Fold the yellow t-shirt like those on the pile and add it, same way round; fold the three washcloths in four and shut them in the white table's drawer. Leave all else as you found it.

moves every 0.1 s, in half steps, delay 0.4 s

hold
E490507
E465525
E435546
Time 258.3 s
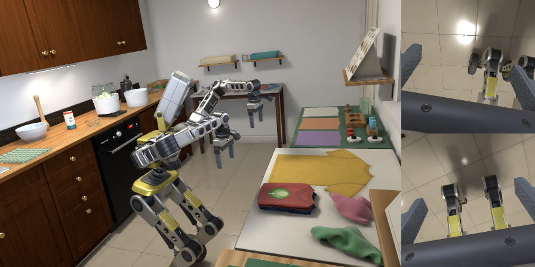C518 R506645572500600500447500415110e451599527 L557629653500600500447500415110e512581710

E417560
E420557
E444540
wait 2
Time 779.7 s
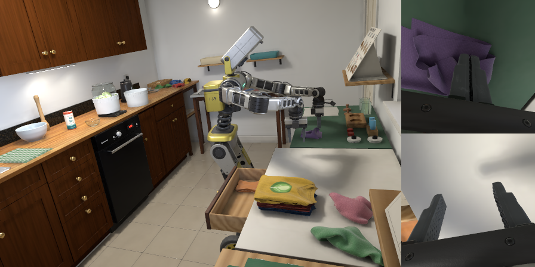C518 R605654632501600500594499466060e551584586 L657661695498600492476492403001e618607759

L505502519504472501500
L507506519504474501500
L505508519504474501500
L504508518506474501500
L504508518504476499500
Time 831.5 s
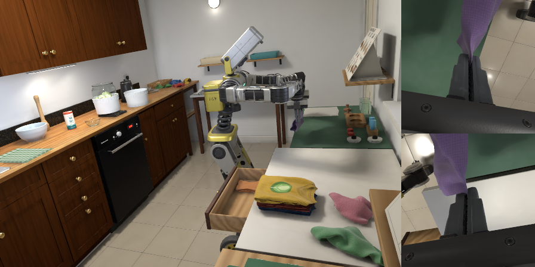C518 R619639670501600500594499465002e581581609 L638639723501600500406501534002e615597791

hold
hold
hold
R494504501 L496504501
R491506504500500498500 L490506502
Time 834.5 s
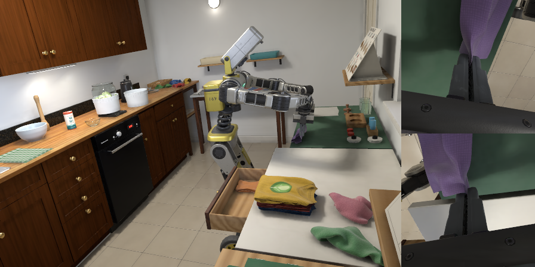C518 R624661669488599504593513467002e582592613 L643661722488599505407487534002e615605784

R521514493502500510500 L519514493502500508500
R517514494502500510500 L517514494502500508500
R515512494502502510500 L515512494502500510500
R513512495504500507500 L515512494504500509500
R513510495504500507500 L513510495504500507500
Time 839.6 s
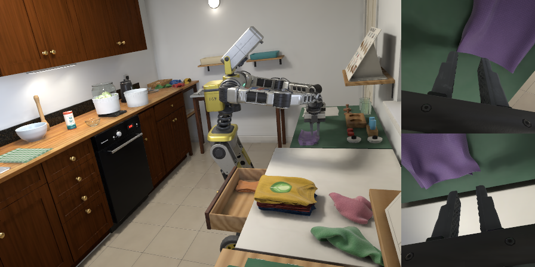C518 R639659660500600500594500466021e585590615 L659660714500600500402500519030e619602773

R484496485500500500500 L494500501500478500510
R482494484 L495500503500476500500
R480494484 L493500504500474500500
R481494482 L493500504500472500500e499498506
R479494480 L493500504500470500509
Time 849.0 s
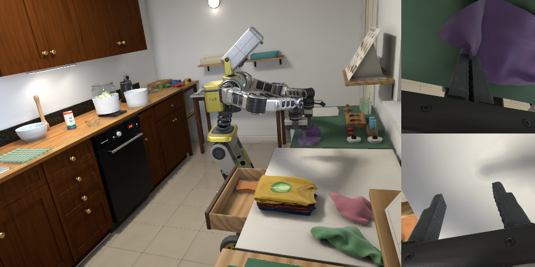C518 R604654628500600500594500466059e549584584 L644661700500600500466500406002e616611767

L489496470513500495500
R500500500 L488506468513500495500
L488516468513500495500
L490520467513500495500
L491520469511500495500
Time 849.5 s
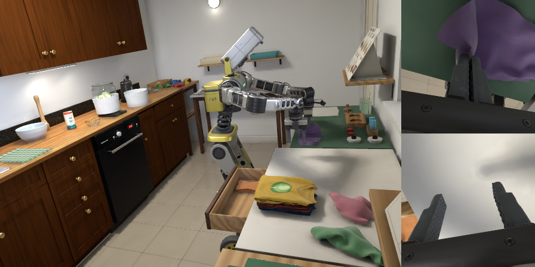C518 R604654628500600500594500466059e549584584 L641657692504599511466512407002e618608756

L489520472511502495500
L490520474512502497500
L492518475510500498500
L492516477507500496500
L493516479505500497500
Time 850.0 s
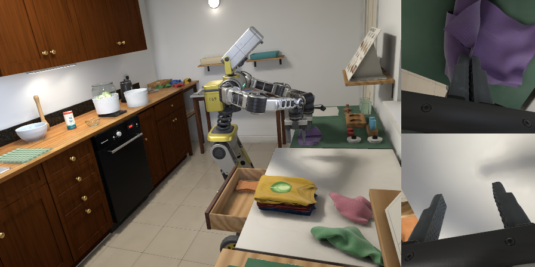C518 R604654628500600500594500466059e549583584 L638661685508597522467523408002e615607742

L494514483505500497500
L494514485506500499500
L495512487506500499500
L495510489
L495510489503500497500
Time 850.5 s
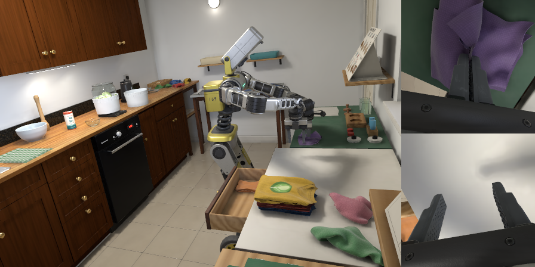C518 R604654628500600500594500466059e549583584 L636666678511595531468532411002e611607731

L498508490
L499504494502500500500
L500502500
hold
hold
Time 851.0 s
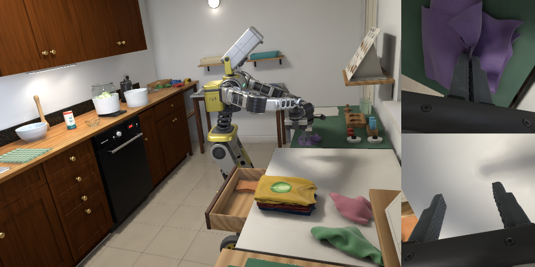C518 R604654628500600500594500466059e549583584 L634669674513593535468537413002e607608724

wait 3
L500498500500500500511
L500498500498500500500
hold
hold
L498500499
L498500499498500500500
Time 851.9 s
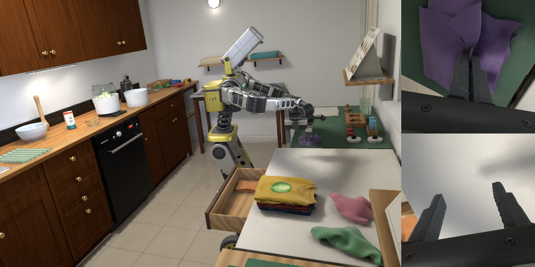C518 R604654628500600501594500466059e549583584 L634669674513593535468537413013e606608723

L498500499498500500508
hold
hold
L500500500499502502503
L498500499495502503500
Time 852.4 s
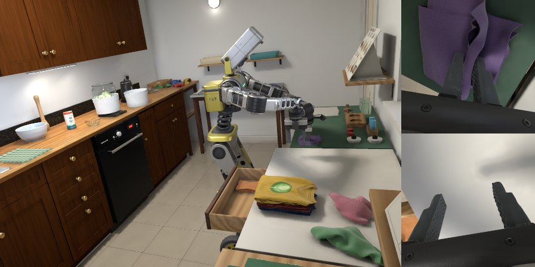C518 R604654628500600501594500466059e549583584 L634669674512593534468536412013e607608724

L497500497492500502500
L494500491490500502500
L493500487491500504500
L490500486491500504500
L488500484488500503500
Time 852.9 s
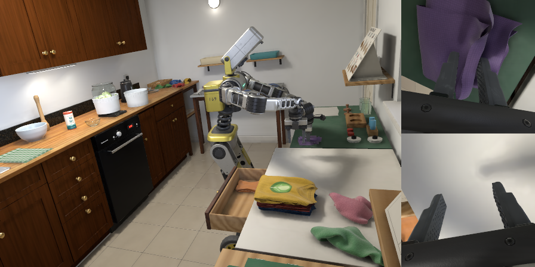C518 R604654628500600501594500466059e549583584 L634669674511594532467533412024e607608725

L488502482488498503500
L489502480489500505500
L489502480489500505500
L489504480487500505500
L489504480487500505500
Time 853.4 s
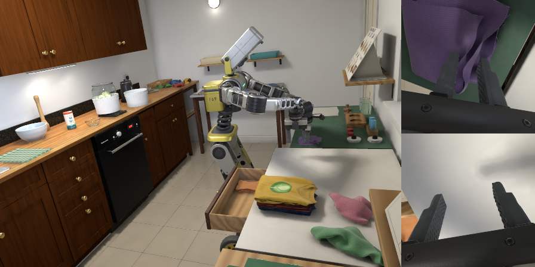C518 R604654628500600501594500466059e549583584 L631669670508597523466524409024e608609727

L489504480486500503500
L491504480486500503500e503500503
L491504481487500505500
L494500485489500505500
L496494491491500504500
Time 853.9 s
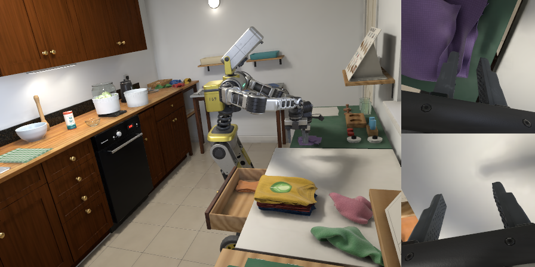C518 R604654628500600501594500466059e549583584 L628670666504599513466513407024e608611728

L497482497494500501500
L498468499496500501500
L500458498496500501500
L500460502496502501500
R501500504 L502466508498506500500
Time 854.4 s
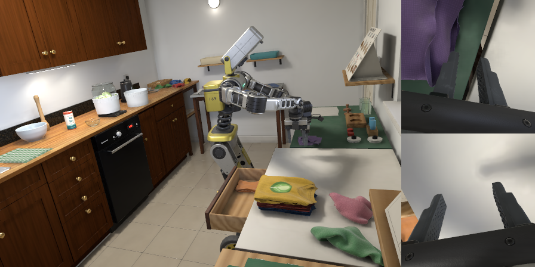C518 R604654628500600501594500466059e549583584 L626670661500600500466500406024e608612730

R504498509 L506470523502510500500
R506498515 L509472537502512500500
R509498520 L511474555502512500500
R512498526 L514474569502512500500
R513498530 L515476579502512500500
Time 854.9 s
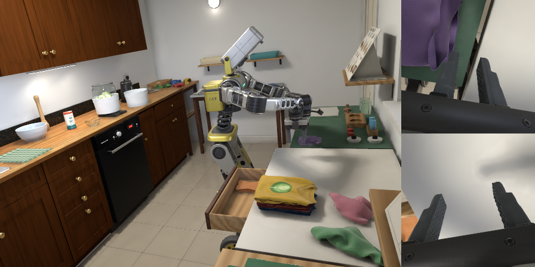C518 R604654629500600501594500466059e549583584 L626660661499600497464497407024e611610733

R514498532 L514478583502512501500
R514498534 L514480583502512501500
R515498536 L513480581502512500500e510486576
R515500536 L513484579502512500500
R517500535 L509484574502512500500
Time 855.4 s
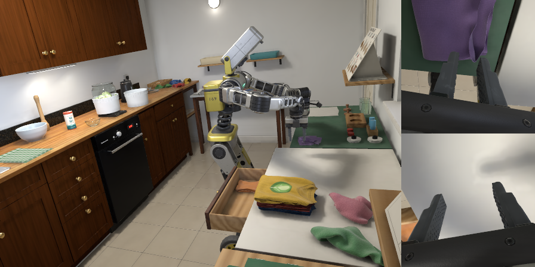C518 R607653635500600501594500466059e554584587 L629653677500600499453499412024e616609748

R516500533 L506486567502510501500
R514500532 L504488561502510501500e499474558
R514502532 L503488557500510500500e499470556
R514502534 L503488555500508500500e494478553
R515502536 L500490553500508500500e489490548
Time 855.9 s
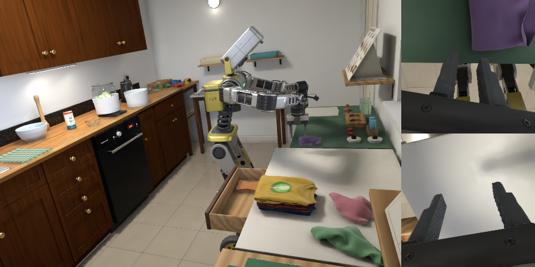C518 R611653644500600500594500466059e563584592 L633648698500600500443500418024e618606768

R515502536 L498490552500508500500
R514502534 L496490552500508502500
R516502533 L496490550500508502500
R515504536 L493492549500508500500
R515504536 L493492549502508500500
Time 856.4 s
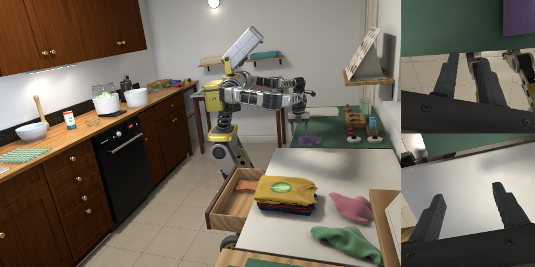C518 R615653653500600500594500466059e570585598 L634645714500600500436500423024e616601783

R515504536 L495492547502508500500
R515504536 L494494545500508500500
R514504534 L492494545500506500500
R516504533e522498530 L492494545500506500500
R516504533 L492496543500506502500
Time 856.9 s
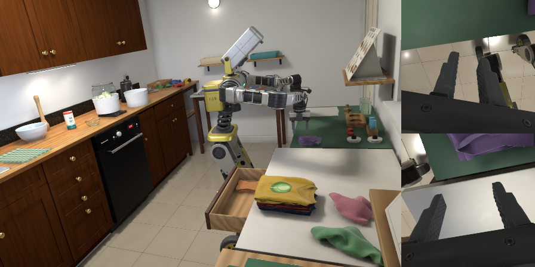C518 R619654663500600500594500466059e577587605 L633642728500600500431500428024e612599796

R515504536 L491496541500506502500
R515504536500500500500 L491496541500506500500
R514504534 L491496539500506500500
R509502520 L493498524500504500500
hold
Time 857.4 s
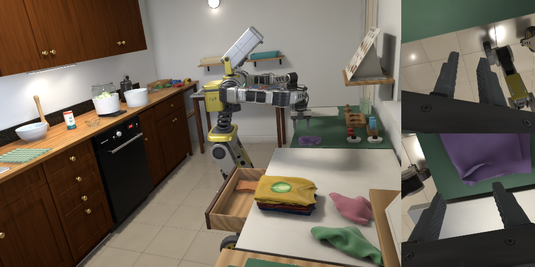C518 R624655672500600500594500466059e583587613 L631640740500600500426500433024e605597807

R500500500 L500500500
hold
hold
hold
R499508504500494498500
